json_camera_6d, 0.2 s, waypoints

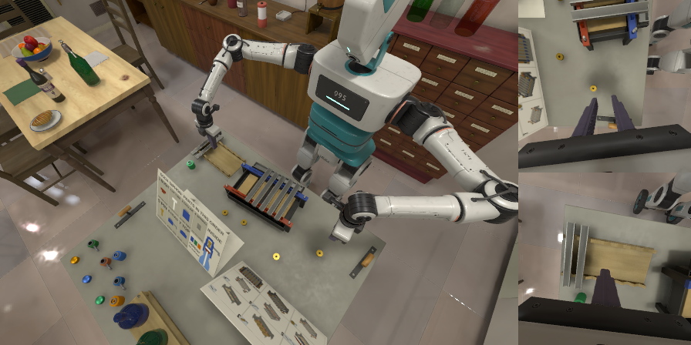R -233 -138 1124, 4 51 86, 76 54 -36, 0. L 275 217 779, 4 50 86, 55 -73 40, 33. Base. Camera 986, -5 -51 -86
{"right": {"position": [-0.233, -0.138, 1.124], "rotation": [0.644, -0.669, 0.371, 0.764, 0.537, -0.358], "gripper": 0.000}, "left": {"position": [0.275, 0.217, 0.779], "rotation": [-0.836, -0.457, 0.304, 0.547, -0.734, 0.402], "gripper": 0.033}, "base": [0.000, 0.000, 0.000]}

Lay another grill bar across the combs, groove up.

{"right": {"position": [-0.235, -0.140, 1.127], "rotation": [0.643, -0.670, 0.371, 0.764, 0.536, -0.357], "gripper": 0.000}, "left": {"position": [0.275, 0.217, 0.779], "rotation": [-0.836, -0.457, 0.304, 0.547, -0.734, 0.402], "gripper": 0.033}, "base": [0.000, 0.000, 0.000]}
